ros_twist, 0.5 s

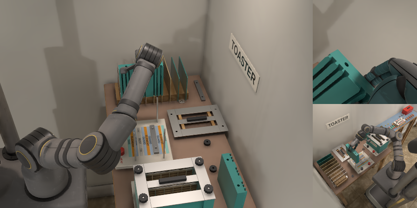R 402 241 280, 2 28 -96, 2 96 28, 25, tips 12 20 104, 18 57 105, 4 58 106. Base. Camera 275 -780 1009, 13 75 -65, 99 -17 0

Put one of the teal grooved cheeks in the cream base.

twist: {linear: {x: 0.001, y: 0.000, z: 0.024}, angular: {x: 0.00, y: 0.00, z: 0.00}}
gripper: {position: 0.011}
thumb: {thumb_x: 0.003, thumb_y: 0.001, thumb_z: -0.001}
index: {index_x: 0.000, index_y: 0.000, index_z: 0.000}
middle: {middle_x: 0.000, middle_y: 0.000, middle_z: 0.000}
cmd_vel: {linear: {x: 0.000, y: 0.000}, angular: {z: 0.000}}
